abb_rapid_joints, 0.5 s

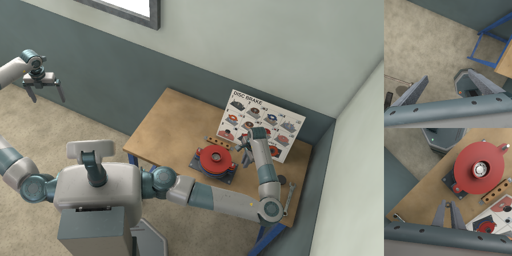R joints 91 114 -82 116 -87 98 -97, 264 -664 134, 0 -1 -100, 99 16 0, 16. L joints 118 49 -103 97 -71 97 -133, 595 323 270, 0 0 -100, 0 -100 0, 128. Torso joints 666. Base. Camera -464 -218 1442, 59 -12 -80, -8 -99 8
T_ROB_R: MoveAbsJ [91.4,113.7,-82.2,116.3,-87.0,98.4,-96.7], vmax, fine, tool0;
T_ROB_R: g_MoveTo 16.2;
T_ROB_L: MoveAbsJ [118.1,49.4,-102.5,96.7,-71.0,96.9,-133.5], vmax, fine, tool0;
T_ROB_L: g_MoveTo 128.0;
Set_torso [666.4];
Set_base [0.0,0.0,0.0];

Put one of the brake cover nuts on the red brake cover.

T_ROB_R: MoveAbsJ [91.4,110.9,-83.3,122.9,-86.4,96.8,-114.9], vmax, fine, tool0;
T_ROB_R: g_MoveTo 11.6;
T_ROB_L: MoveAbsJ [118.2,49.4,-102.5,96.7,-70.9,97.0,-133.5], vmax, fine, tool0;
